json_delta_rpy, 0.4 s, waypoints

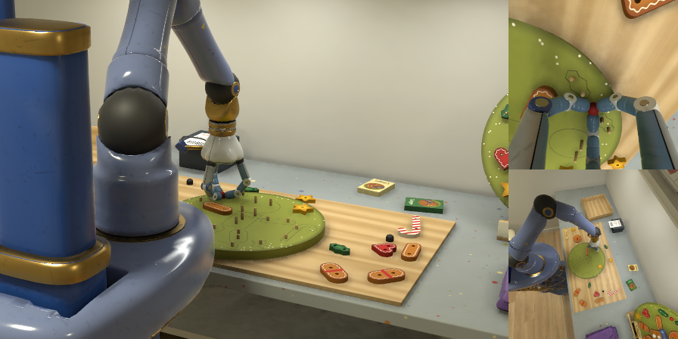R 540 93 29, 0 0 -100, 99 -17 0, 13, tips 0 -14 132, 12 7 132, -13 7 132. Base. Camera -1008 -715 650, 86 41 -30, 43 -90 2

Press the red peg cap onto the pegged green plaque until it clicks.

{"arm": {"position": {"x": -0.5, "y": -0.8, "z": -1.3}, "grip": 0.00, "thumb": {"thumb_x": 0.0, "thumb_y": 12.2, "thumb_z": -8.1}, "index": {"index_x": -16.1, "index_y": -9.3, "index_z": -13.1}, "middle": {"middle_x": 16.4, "middle_y": -9.3, "middle_z": -14.3}}, "base": {"forward": 0.1, "left": 0.0, "turn_left": 0.0}}
